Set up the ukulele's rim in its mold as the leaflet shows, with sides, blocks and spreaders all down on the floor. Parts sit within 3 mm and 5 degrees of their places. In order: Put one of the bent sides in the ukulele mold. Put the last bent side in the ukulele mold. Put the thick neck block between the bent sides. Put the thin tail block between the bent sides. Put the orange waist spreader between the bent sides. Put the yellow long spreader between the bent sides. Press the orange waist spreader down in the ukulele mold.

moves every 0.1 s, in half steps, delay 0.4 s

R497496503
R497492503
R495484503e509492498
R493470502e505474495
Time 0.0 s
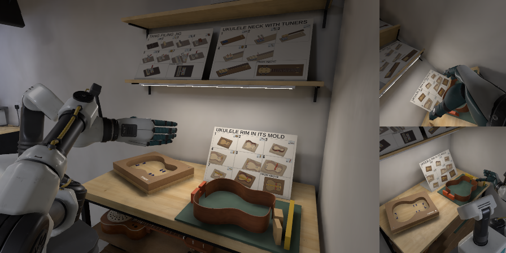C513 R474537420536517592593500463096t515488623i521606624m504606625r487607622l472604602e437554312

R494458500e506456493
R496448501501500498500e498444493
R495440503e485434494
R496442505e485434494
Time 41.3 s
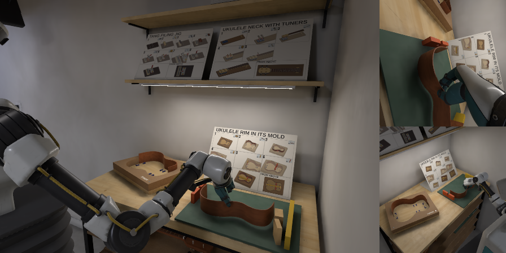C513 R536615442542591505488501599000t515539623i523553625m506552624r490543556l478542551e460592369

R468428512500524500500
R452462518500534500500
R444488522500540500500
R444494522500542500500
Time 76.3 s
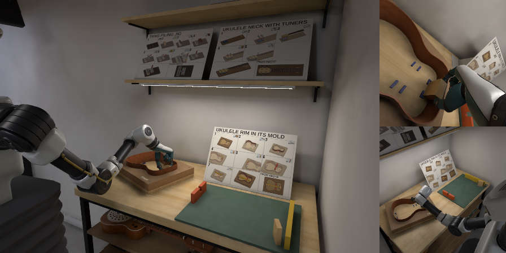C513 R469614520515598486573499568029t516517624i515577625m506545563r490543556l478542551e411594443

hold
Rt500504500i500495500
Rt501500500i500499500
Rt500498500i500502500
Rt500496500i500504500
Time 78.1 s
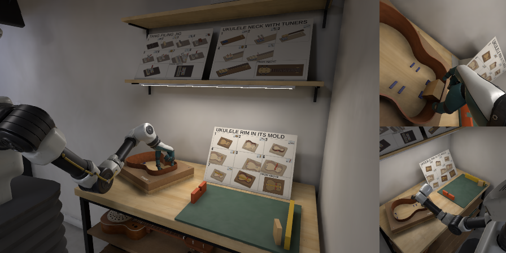C513 R470610520513598487573499568045t516506624i515588625m506543574r490540565l479539559e412594443

hold
R497496497
hold
hold
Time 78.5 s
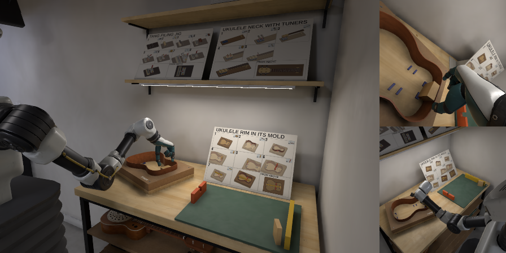C513 R470606520513598487573499568045t516506624i515588625m506543574r490540566l478539560e413591445

R504484493502504501500t499497500i500504500
R513474483504512501500
R527474468508524502500i500503500
R536488458510534503500
R542496451510538503500t500499500
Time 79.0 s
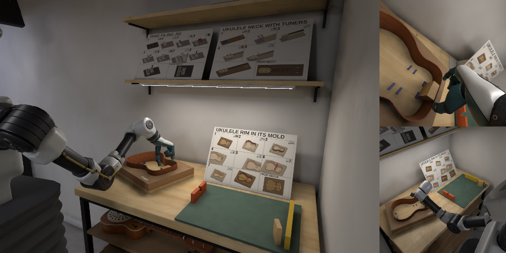C513 R470606520513598487573499568045t516506624i515588625m506543574r490540566l478539560e413591445

R545498448510538503500
R545496448510540501500
R545496448510540501500
R543496449510540501500
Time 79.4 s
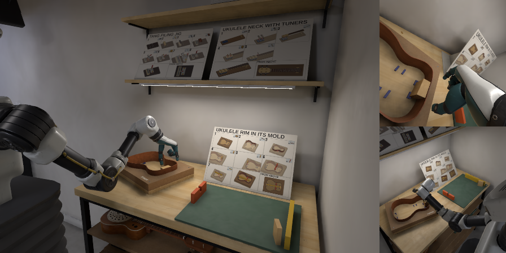C513 R476602514510599490584497554050t515503624i515591625m506543574r490540566l478539560e416592444

R543498447512540503500
R546496446512540503500
R546496446510540503500
R545496448510540501500
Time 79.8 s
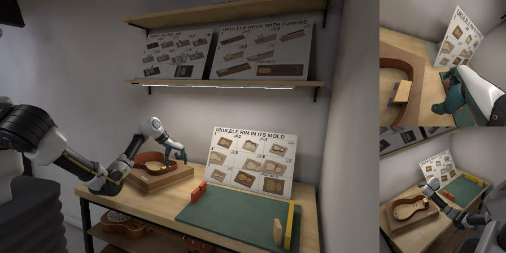C513 R485602504506600496595495529050t515502624i515591625m506543574r490540566l478539560e423594438

R543496449510540501500
R543496449510540501500
R543496447510540503500
R543496447510540503500
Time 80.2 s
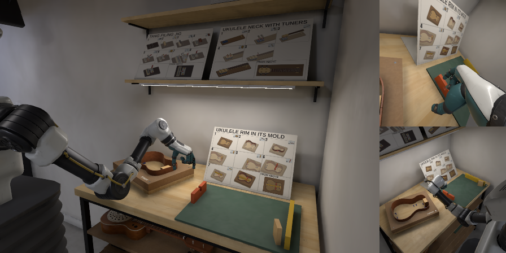C513 R494603494504600502600496502050t515502624i515591625m506543574r490540566l478539560e430594432

R544496446510540501500
R543496447509540496500
R543496447508540492500
R541496449506540491500
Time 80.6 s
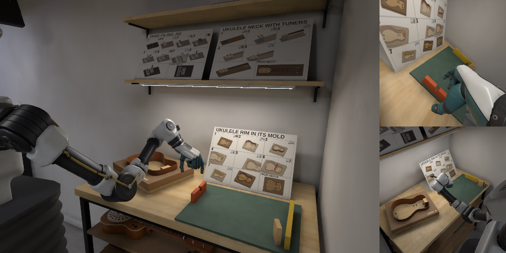C513 R504603484504600508596498474050t515502624i515591625m506543574r490540566l478539560e438593427

R540496451506540491500
R540496451505540491500
R543496449505540489500
R543496449505540489500
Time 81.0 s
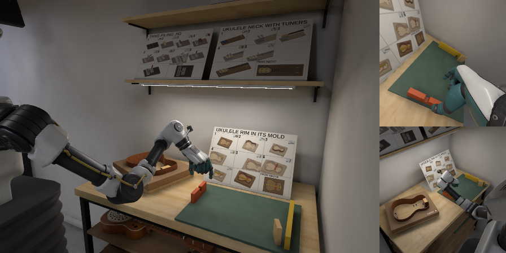C513 R513603474510599513585498448050t515502624i515591625m506543574r490540566l478539560e444591421

R541496449507540489500
R540496451506540491500
R540496451506540491500
R542496451506540491500
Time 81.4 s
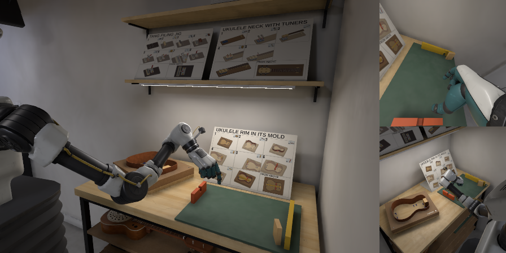C513 R522603464520597513567496426050t515502624i515591625m506543574r490540566l478539560e449589418

R542496451507540489500
R543498449505540489500
R540496451505538489500
R537496454505536491500
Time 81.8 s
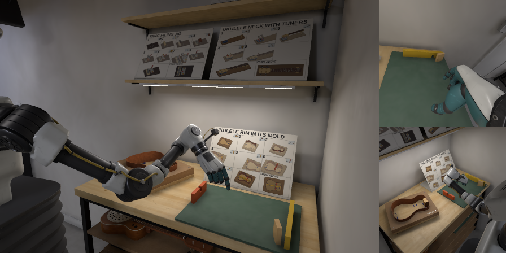C513 R531603454529595510544496411050t515502624i515591625m506543574r490540566l478539560e453585416

R534494458506534491500
R525496468504526495500
R515496477503516497500
R505496489501508496500
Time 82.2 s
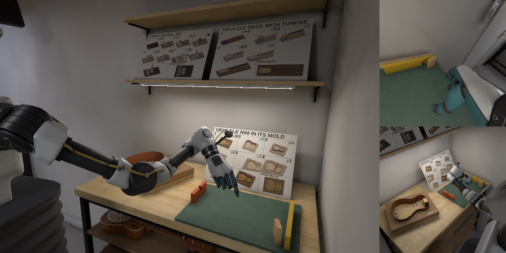C513 R541603445538592505519498402050t515502624i515591625m506543574r490540566l478539560e457580417

hold
hold
R497496497500500500500
hold
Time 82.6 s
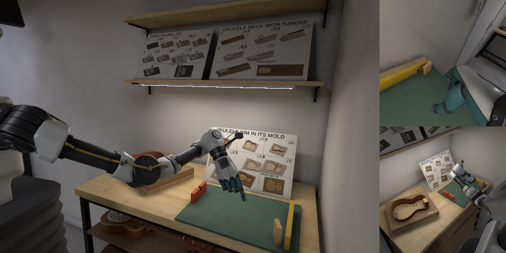C513 R546603439541591501503500400050t515502624i515591625m506543574r490540566l478539560e460575419

B503497495
B511487481
R500498500 B521475463
B528467450
B529466448
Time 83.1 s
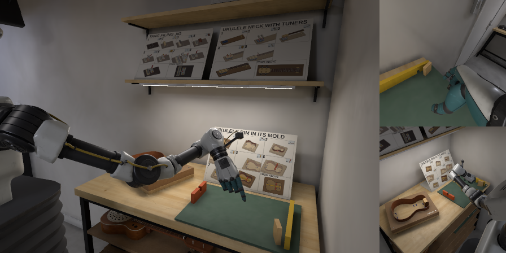C513 R546603438542591501502500400050t515502624i515591625m506543574r490540566l478539560e460575419

B523472459
B514483476
hold
hold
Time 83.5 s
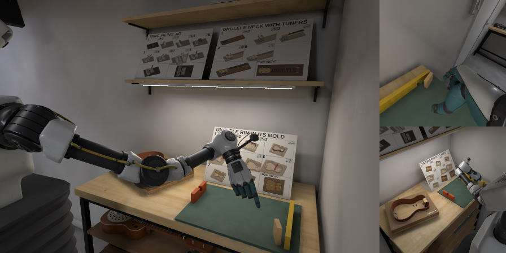C513 R559602423542591497492500400050t515502624i515591625m506543574r490540566l478539560e472574414

hold
hold
hold
hold
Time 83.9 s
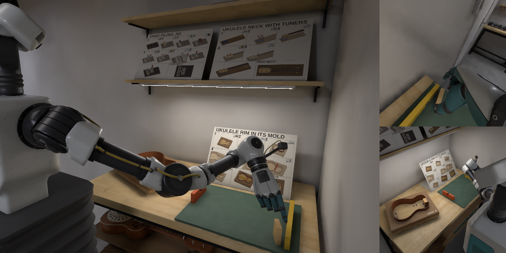C513 R572604411541591493484500401050t515502624i515591625m506543574r490540566l478539560e482575406

hold
hold
hold
hold
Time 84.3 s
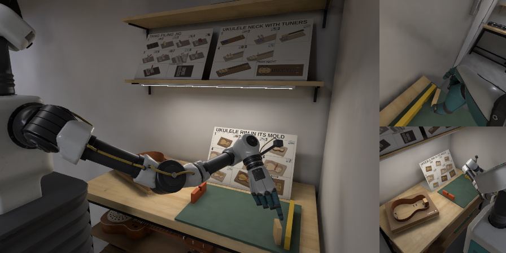C513 R570603411541591493484500401050t515502624i515591625m506543574r490540566l478539560e482574408

hold
hold
hold
hold
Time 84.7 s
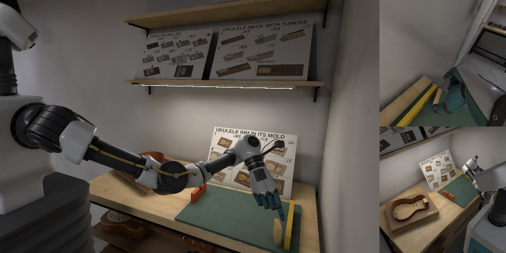C513 R571603411541591493484500401050t515502624i515591625m506543574r490540566l478539560e482575407

hold
hold
R494516498t500504500i500495500
R494536498
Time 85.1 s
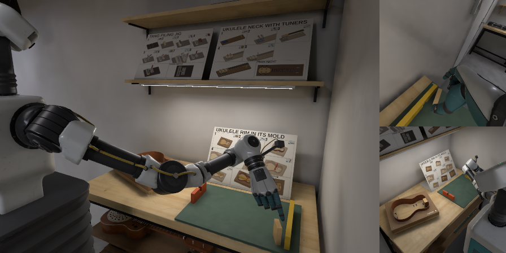C513 R571603411541591493484500401050t515502624i515591625m506543574r490540566l478539560e482574408

R494552498t500504500
R496554499501500498500t500504500i500495500
R494548498t500504500i500495500
R494532498t500504500i500495500
R496514499t500504500i500495500
Rt500504500i500495500
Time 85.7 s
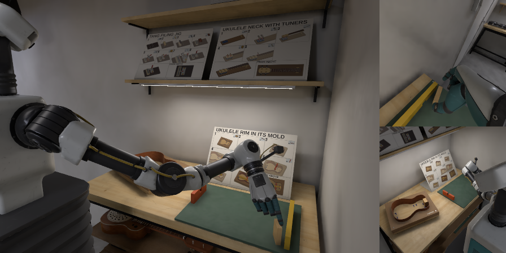C513 R570609411541591493484500401044t515506624i515587625m506543574r490540566l478539560e481576408

Rt500504500i500495500
Rt500503500i500495500
Rt500504500i500495500
Rt500501500i500498500
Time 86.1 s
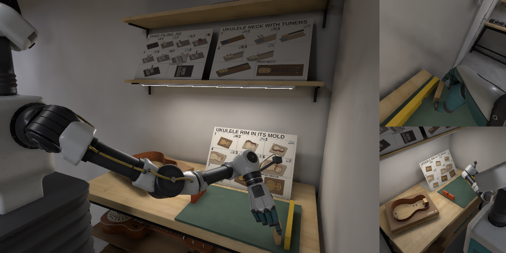C513 R570617411542591493484500401037t515510624i515581625m506543574r490540566l478539560e479578408

Rt501506499i501495499m500500499r500500499l501500499
Rt501509499i501492499m500500497r500500497l501500497
hold
Rt500509499i500490498m500500497r500500497l501500497
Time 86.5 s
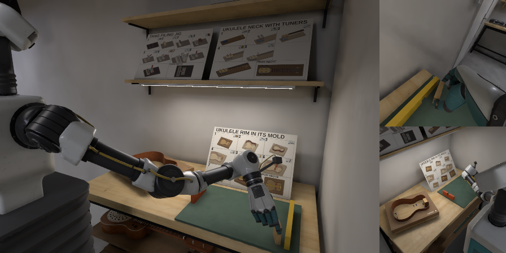C513 R570617411542591493484500401031t515514625i515576626m506543574r490540566l478539560e479578408

Rm500500497r500500497l501501497
R496482499m500500497
R496458499m500500497r500500497l500500498
R496432499i502491499m500500497l500500498
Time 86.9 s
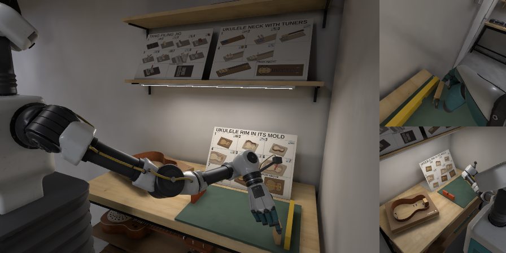C513 R570617411542591493484500401030t515515624i515575626m506543571r490540563l479539557e480578408

R497414497m500500497r500501497l500500498
R490406508500494500500
R481408526500484500500t501510499m500500497r500501498l500501498
R469430545500474500500
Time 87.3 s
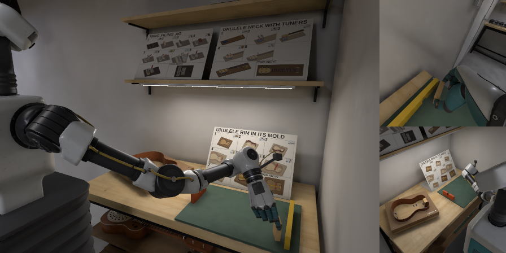C513 R570613412542591493484500401030t515514624i514574625m506544567r490540560l479539554e480578408

R462462562500468500500
R458488571498462499500m500501499r499501499l500501499
R457498573498460499500
R457498575500460500500
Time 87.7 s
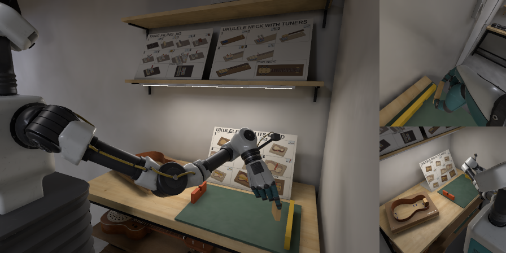C513 R568596415542590496491500400030t515514624i515575625m506544564r490541557l479540552e482575406

R457496575502460501500
R457496573500460500500
R457496573500460500500
R459498576500460500500
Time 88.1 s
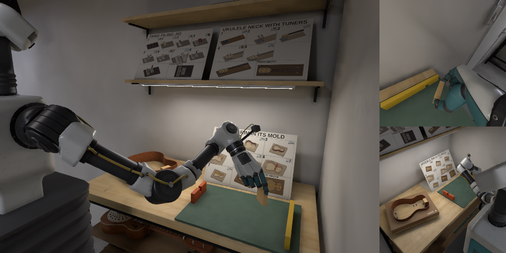C513 R561593430542590507517499402030t515514624i515575625m506544563r490542556l478541551e478581406

R459498576500460500500
R459496576500460500500
R457496575502460501500
R457496575502460501500
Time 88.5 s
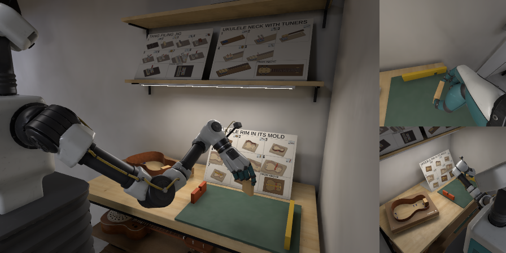C513 R552593445538591518543499410031t515514624i515575625m506545562r490542556l478541551e472587409

R459496576500460500500
R462496572500460500500
R463496567500464500500
R469496554502470501500
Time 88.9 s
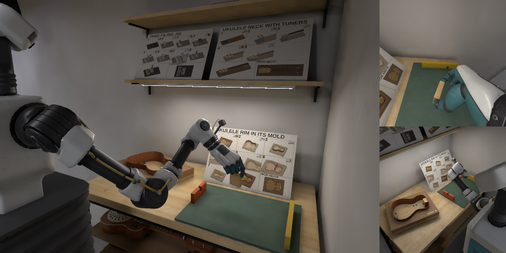C513 R544594461532591528566500425031t515514624i515575625m506545562r490542556l478541551e466591415

R477496537502480499500
R486496521501488498500
R492496508500494500500
hold
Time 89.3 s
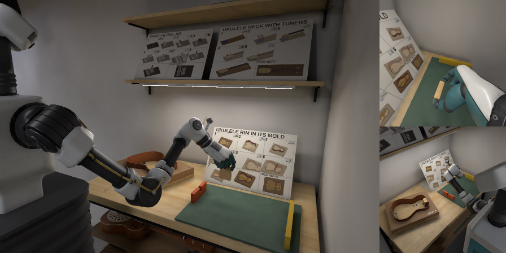C513 R537594475523591534583500445031t515514624i515575625m506545562r490542556l478541551e460593421

hold
B500500501
B498502508
B496506522
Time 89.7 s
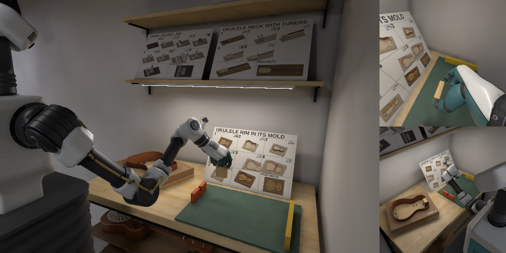C513 R535594479520591536588500452031t515514624i515575625m506545562r490542556l478541551e458594423

B492510538
B489514552
B487517563
B486518568
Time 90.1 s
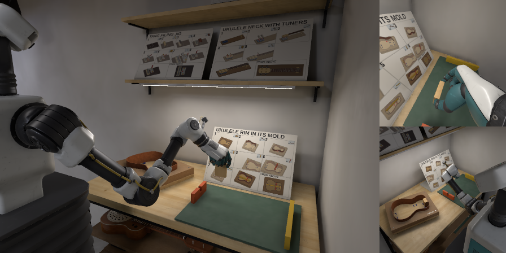C513 R533594482519591537588500453031t515514624i515575625m506545562r490542556l478541551e457594423

B485519571
R502498499 B484519571
B486517566
B489514555
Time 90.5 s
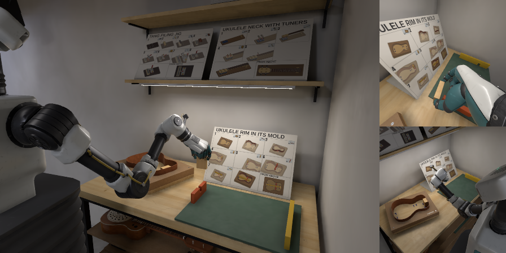C513 R510593505514591540595500468031t515514624i515575625m506545562r490542556l478541551e447594435

B491511543
B494507527
B498503511
hold
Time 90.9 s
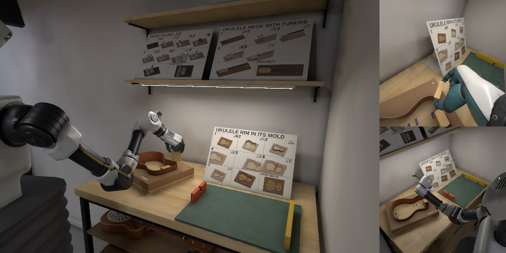C513 R478593529505591542599500487031t515514624i515575625m506545562r490542556l478541551e430594447

hold
hold
hold
hold
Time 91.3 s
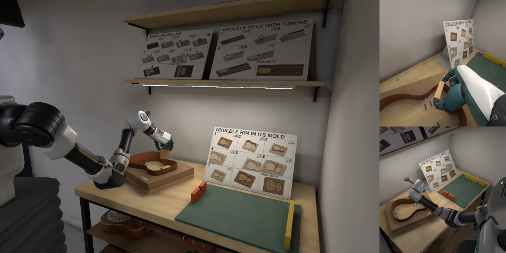C513 R467593536503591542600500494031t515514624i515575625m506545562r490542556l478541551e423594451

hold
Rt502510499i500491499r500501499
hold
hold
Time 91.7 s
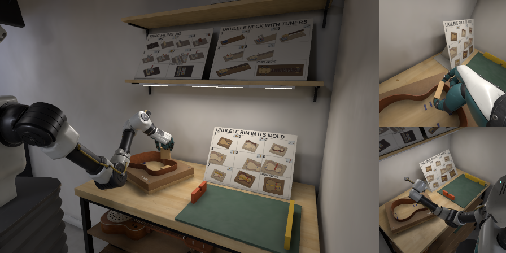C513 R467594536502591542600500494031t515514624i515575625m506545562r490542556l478541551e422594451

hold
R483496510500492500500
R465496522500482500500
R446496537500470500500
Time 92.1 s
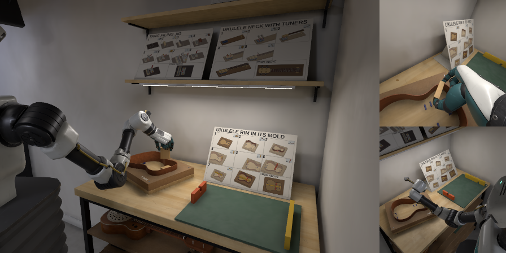C513 R467594536502591542600500494030t516515624i515575625m506545562r490543556l478541551e422594451

R437496547500464500500
R432496552500460500500t500509499
R427498555502460501500
R427496555502460501500
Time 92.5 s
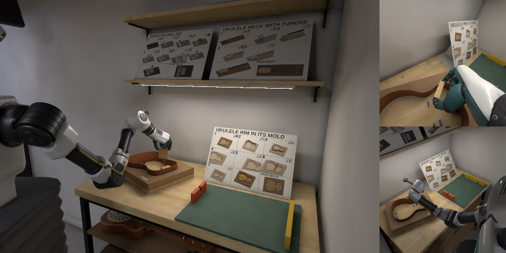C513 R463594539499591542600500502030t516515624i514575625m506545562r490543556l478541550e421594452

R427498555502458501500
R429496555501458498500
R430496553501460498500
R434496551502462501500
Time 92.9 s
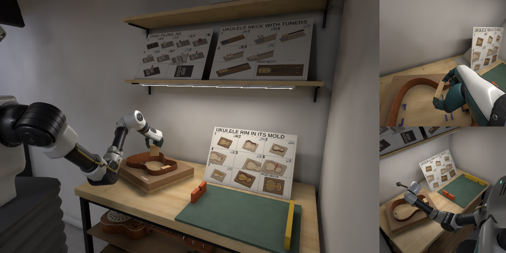C513 R449594550488591540596500528030t516515624i514575625m506545562r490543556l478541550e414593456

R440496544502466501500t499509499
R454496533500474500500
R467496522500482500500
R483496510
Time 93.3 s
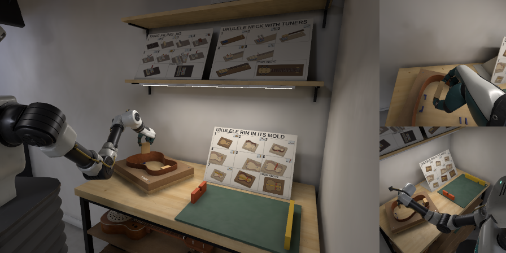C513 R435594561478591535584500554030t516515624i514575625m506545562r490543556l478541550e407589461

hold
hold
hold
hold
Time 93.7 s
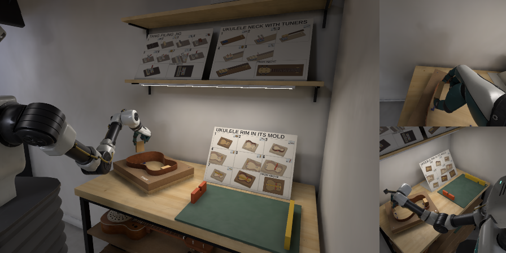C513 R427594567472591530574500567030t515515624i514575625m506545562r490543556l478541550e404586465

R500508494507500498500
R502522492511498497500
R501540490516498496500
R500546492516500496500
R496552493514502495500
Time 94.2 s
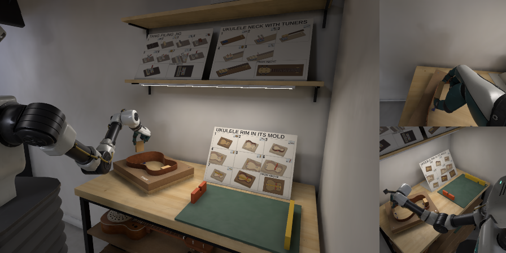C513 R427594567472591531574500568030t515515624i514575625m506545562r490543556l478541550e404586465

R493550494511504497500
R493542496
R495530496506502500500
R497512497
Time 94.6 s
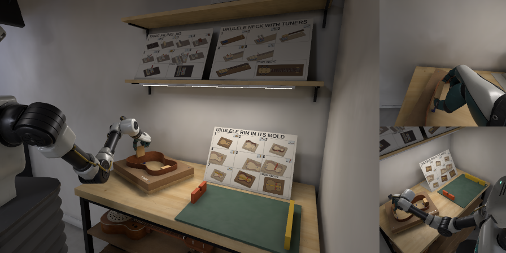C513 R427603566474588539573491568030t515515624i514575625m506545562r490543556l478541550e404592459

R497504497
hold
hold
hold
